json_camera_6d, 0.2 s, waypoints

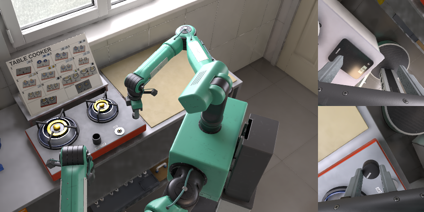R -115 34 1682, -3 66 75, 25 73 -63, 34. L -267 295 1204, -3 66 75, 36 -69 63, 110. Base. Camera 1428, 3 -66 -75
{"right": {"position": [-0.115, 0.034, 1.682], "rotation": [0.968, -0.171, 0.183, 0.250, 0.733, -0.632], "gripper": 0.034}, "left": {"position": [-0.267, 0.295, 1.204], "rotation": [-0.933, -0.287, 0.218, 0.359, -0.691, 0.628], "gripper": 0.110}, "base": [0.000, 0.000, 0.000]}

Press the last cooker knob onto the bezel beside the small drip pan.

{"right": {"position": [-0.150, 0.052, 1.659], "rotation": [0.996, -0.043, 0.083, 0.087, 0.750, -0.656], "gripper": 0.000}, "left": {"position": [-0.267, 0.295, 1.204], "rotation": [-0.933, -0.287, 0.218, 0.359, -0.691, 0.627], "gripper": 0.110}, "base": [0.000, 0.000, 0.000]}
